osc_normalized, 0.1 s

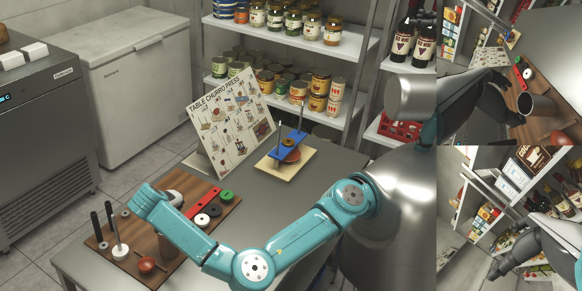R 500 -316 547, 86 50 3, 50 -86 -2, 96, tips 15 -12 123, 21 106 124, 4 106 125. L 350 626 159, 29 13 -95, -59 81 -7, 72, tips 15 -3 124, 24 -90 125, 6 -90 125. Base. Camera -438 817 991, 74 -33 -59, -41 -91 0

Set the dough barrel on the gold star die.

[0.000, 0.000, 0.000, 0.000, 0.000, 0.000, -1.00, 0.000, 0.000, 0.000, 0.000, 0.000, 0.000, 0.000, 0.000, 0.000, 0.000, 0.002, -0.006, 0.000, 0.000, 0.000, -0.49, 0.000, 0.000, 0.000, 0.000, 0.000, 0.000, 0.000, 0.000, 0.000, 0.000, 0.000, 0.000]
